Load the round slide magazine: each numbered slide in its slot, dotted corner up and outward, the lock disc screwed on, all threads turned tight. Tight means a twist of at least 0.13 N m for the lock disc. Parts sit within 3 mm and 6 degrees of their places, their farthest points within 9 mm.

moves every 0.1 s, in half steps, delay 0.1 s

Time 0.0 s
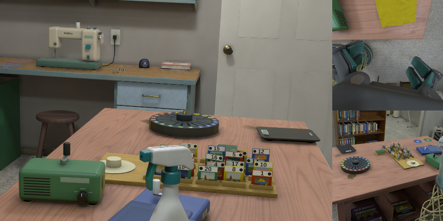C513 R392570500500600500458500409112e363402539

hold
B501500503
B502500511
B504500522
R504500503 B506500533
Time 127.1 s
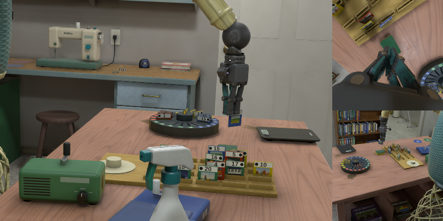C513 R553592666500600499431501573002e470448680

R475498626502424500500
R475500628500424500500
R475500626500424500500
R473502625502424500500
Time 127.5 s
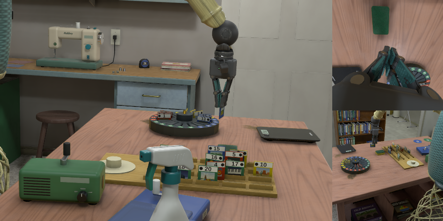C513 R548592693500600499403500523002e465447688

R473506625502422500500e494508513
R475510624500424500500e500516510
R478516618500428500500
R479522602502436500500
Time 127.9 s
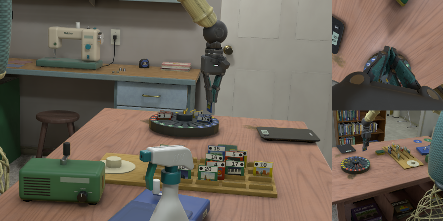C513 R542594721500600499406500465002e463451692

R481534576502446500500
R490540547502458500500
R496536522502472500500
R499524506500484500500
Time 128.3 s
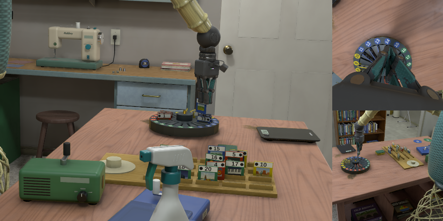C513 R539601736500600500426500432002e465459694

R498512498
hold
hold
hold
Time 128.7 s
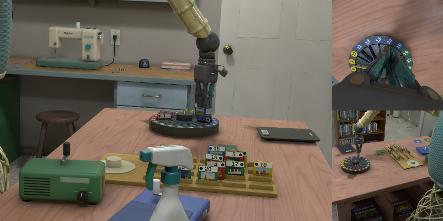C513 R539604736500600500430500429002e465460694

hold
hold
R500498498
hold
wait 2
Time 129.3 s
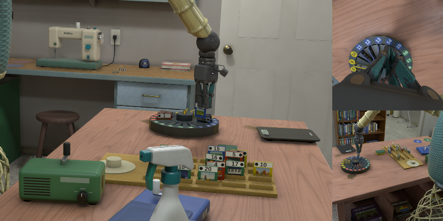C513 R539603735500600500429500429002e465460694

R500500502
R500504502
R500508500
R500508498
R500508500
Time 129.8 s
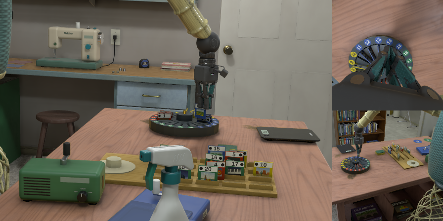C513 R539605735500600500429500429002e466461694

R500510500
R500510500
R500510500
R500510500
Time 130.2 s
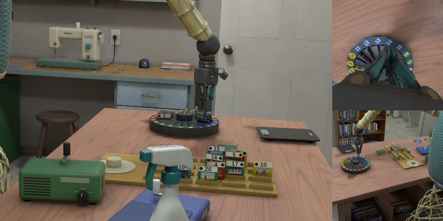C513 R540607735500600500429500429002e466463694

R500510500
R500510500
R500510500
R500510500
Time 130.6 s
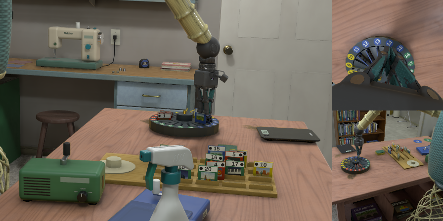C513 R540609735500600500429500429002e467465695

R498510500
R498510500
R500512500
R500510500
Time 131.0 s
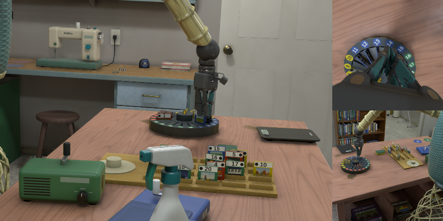C513 R540611735500600500429500429002e467467695

R500510500
R500508500
R500510500
R500510500
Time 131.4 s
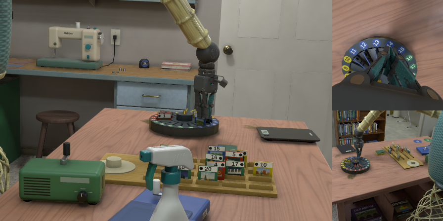C513 R540614735500600500429500429002e468469695

R500510500
R500510500
R500510500
R500510498
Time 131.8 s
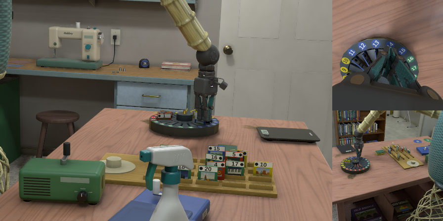C513 R540616736500600500429500429002e468471695

R498510498
R500508500
hold
R498508500
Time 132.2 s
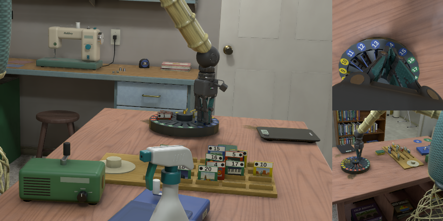C513 R540617735499600500429500429002e469472695

hold
hold
R500500500500500500500
hold
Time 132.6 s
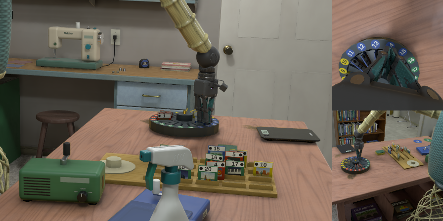C513 R540617735499600501429500429002e469471694

hold
hold
R500500500500500500510
R500500500500500500503
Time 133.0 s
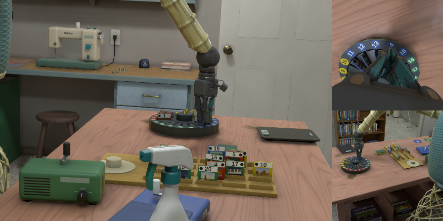C513 R540617735499600501429500429002e469472694

R500498500
R498488500498498498500
R499472494498502498500
R501452480500508500500
